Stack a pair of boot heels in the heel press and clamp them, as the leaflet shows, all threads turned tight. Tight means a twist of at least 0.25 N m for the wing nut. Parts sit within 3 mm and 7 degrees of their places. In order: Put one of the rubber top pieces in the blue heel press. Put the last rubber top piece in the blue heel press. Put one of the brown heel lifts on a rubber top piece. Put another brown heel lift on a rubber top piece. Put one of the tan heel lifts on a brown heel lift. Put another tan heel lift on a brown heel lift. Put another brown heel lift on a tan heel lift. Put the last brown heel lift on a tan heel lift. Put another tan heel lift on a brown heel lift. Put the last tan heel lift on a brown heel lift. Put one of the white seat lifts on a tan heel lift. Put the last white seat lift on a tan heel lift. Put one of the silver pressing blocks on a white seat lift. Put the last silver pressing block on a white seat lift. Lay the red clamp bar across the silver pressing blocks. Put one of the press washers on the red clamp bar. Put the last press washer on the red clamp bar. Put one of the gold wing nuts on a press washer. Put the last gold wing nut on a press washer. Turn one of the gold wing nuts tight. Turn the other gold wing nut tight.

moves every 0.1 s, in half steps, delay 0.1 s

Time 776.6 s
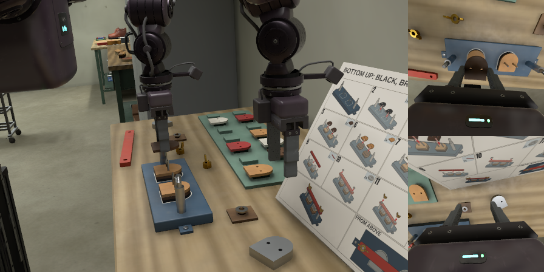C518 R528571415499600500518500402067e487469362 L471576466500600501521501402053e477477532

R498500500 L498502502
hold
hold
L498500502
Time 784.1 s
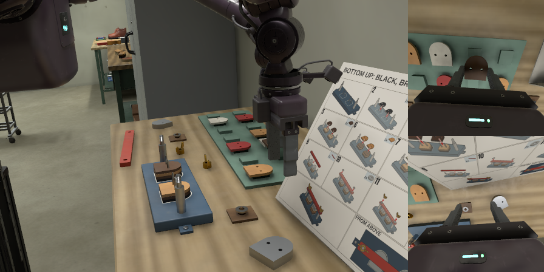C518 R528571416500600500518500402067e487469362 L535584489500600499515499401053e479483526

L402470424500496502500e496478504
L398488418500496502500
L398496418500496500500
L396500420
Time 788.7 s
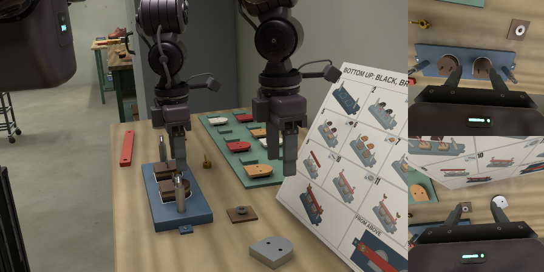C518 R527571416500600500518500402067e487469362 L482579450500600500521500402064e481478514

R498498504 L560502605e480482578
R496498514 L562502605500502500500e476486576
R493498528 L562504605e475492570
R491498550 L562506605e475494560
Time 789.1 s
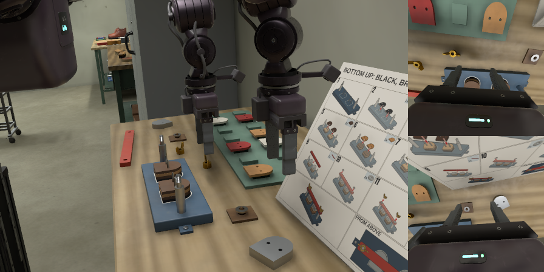C518 R527571418500600500518500402067e488469363 L496580473500600500520500402067e476474532

R491502570 L562508605
R488510586 L562508607500502500500
R488518596 L562508607
R488526598 L564508607
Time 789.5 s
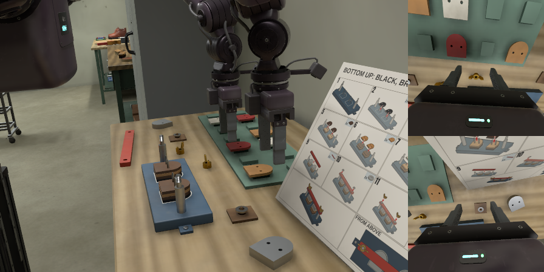C518 R526573434500600500518500402067e493470373 L510582496499600499519500402067e471473545

R488530598 L562506605500502498500e487520526
R488530596 L562506603e494530518
R488530588 L560508601e500532508
R489530572 L552508589e508530494
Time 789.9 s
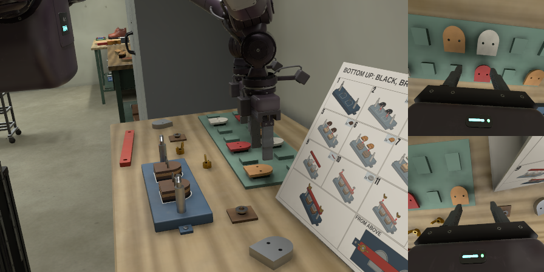C518 R524579456500600500518500402067e497476392 L525584520500600499518499402067e467476551

R493526554 L543506571e510526490
R495518530 L527502545e510520488
R496508510 L512498520e508516488
R496502500 L502498504e506512492
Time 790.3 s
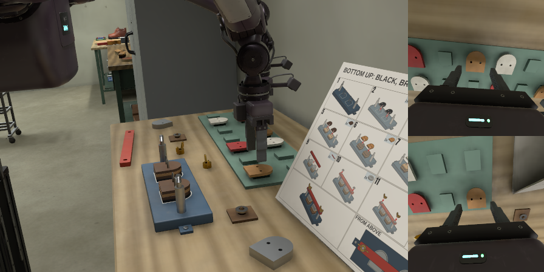C518 R522585467500600500518500402067e498481405 L533586535500600499518499402067e468481551

Le506506490
R498498498
hold
hold
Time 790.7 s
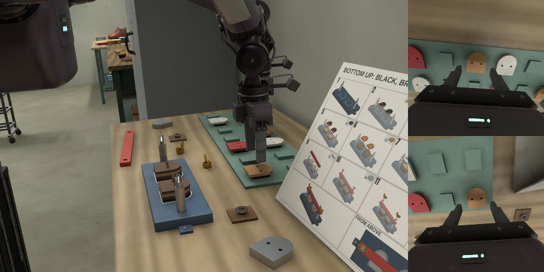C518 R522585467500600500518500402067e498481405 L534585535500600499518499402067e468482551

hold
R498498494 L498498496
R500500492 L496496492
hold
R498498496 L498498498
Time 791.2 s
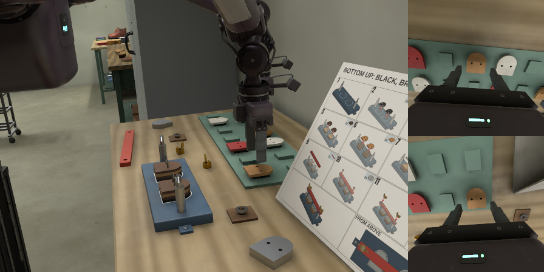C518 R523585467500600500518500402067e498481405 L534585534500600499518499402067e468482551

hold
hold
R498508498 L496508498
R496518498 L496518498
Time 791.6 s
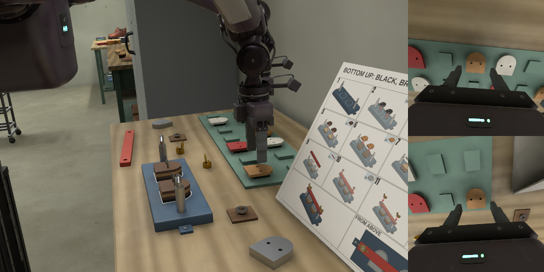C518 R523585467500600500518500402067e498481405 L534585534500600499518499402067e468482551

R496528498 L498526500
R498532498 L498530500
R498528496 L498526498
R498520496500500500460e500510512 L498520498502502500460
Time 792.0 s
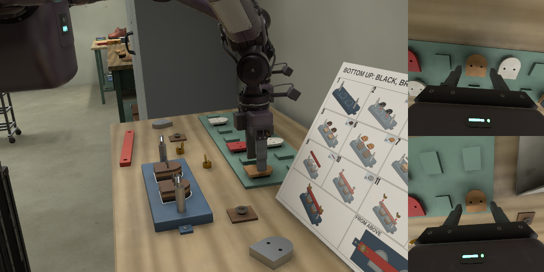C518 R523591467500600500518500402067e498485406 L534591535500600499518499402067e469485550

R498512498500500500460 L498510498502502500460
R498506498500500500460 L496504496500500500460
L496502498
hold
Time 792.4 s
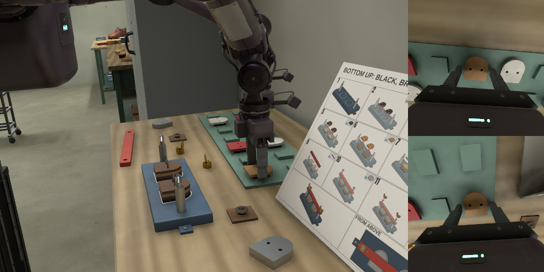C518 R523594466500600500518500402066e498486407 L534595534500600500518500402067e470487549

R498498498500500498460 L498498498500500498460
R498498498500500498490 L498498498500500498490
R498498498500500500490 L498498498500500500490
R498498498500500500490 L496498498500500500490
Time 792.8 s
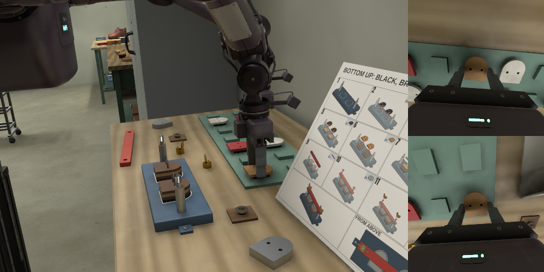C518 R523594466500600500518500402053e498486407 L534595535500600500518500402053e469487549

hold
hold
hold
hold
hold
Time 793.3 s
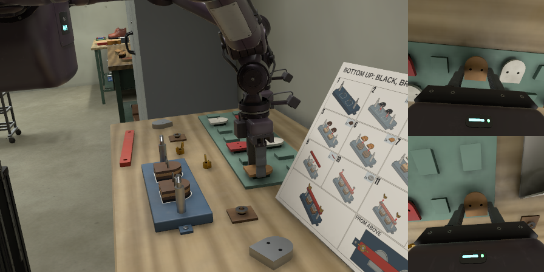C518 R523594467500600499518499402053e498486407 L534595535500600500518500402053e469487549

R498484494 L496484496
R494462486 L490468490
R485432460 L477440474
R473410429502498502500 L457416457
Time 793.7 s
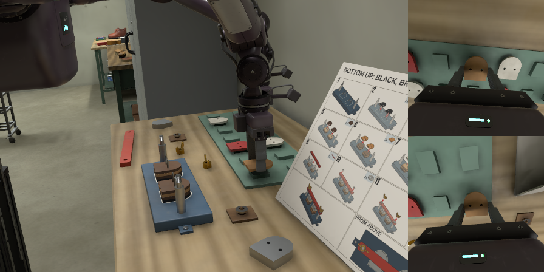C518 R522589464500600499518499402053e498483405 L533590533500600499518499402053e469485550

R466412399502496502500 L437412435500498502500
R460430381e476450388 L424426418
R460460385498496502500 L418456410
R466486403 L416484410
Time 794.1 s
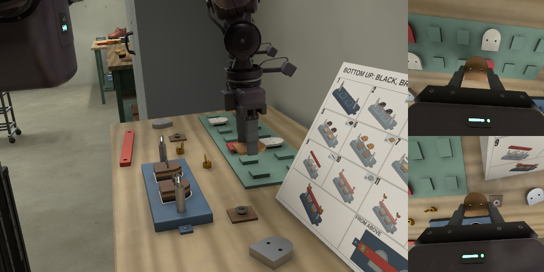C518 R515572442501600501520500402053e495471381 L519573518501600500519500402053e462475557

R479500438 L418498412500498502500
R491500470500498500500 L418500412
R494500488 L416500412500498500500
L416498412e527496465
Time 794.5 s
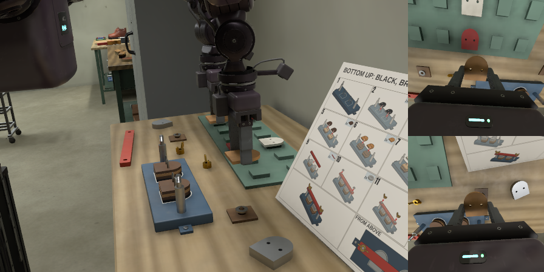C518 R511571430500600500522500402053e490469368 L500572498500600500520500402053e463476556

L416498410e533478449
L416500412500498502500e537484439
L420500414e537500437
L424502420
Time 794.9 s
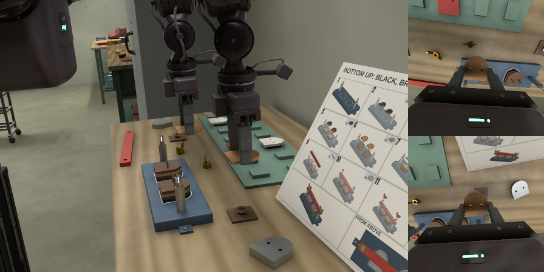C518 R511571430500600500522500402053e490469367 L482572479500600501521501402053e470473546

L441512441
L461522461
L478524482498498500500
L492522496
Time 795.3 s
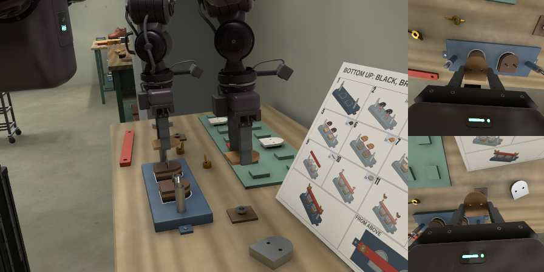C518 R511571430500600500522500402053e490469367 L471576466500600500521500402053e476476534

L498512502
L498502502
hold
hold
hold
